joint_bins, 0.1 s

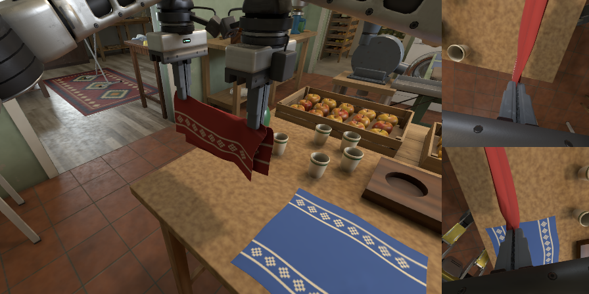R joints 110 4 -84 68 106 -104 7, 457 28 993, 0 0 -100, 86 -51 0, 2. L joints 108 25 -87 56 98 -108 -87, 553 193 992, -1 0 -100, -86 50 1, 2. Torso joints 273. Base. Head 12 35. Camera 126 18 1163, 80 17 -57, 21 -98 0

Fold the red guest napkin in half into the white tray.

128 128 128 129 128 128 129 7 128 129 128 130 128 128 129 7 128 124 128 128 128 128
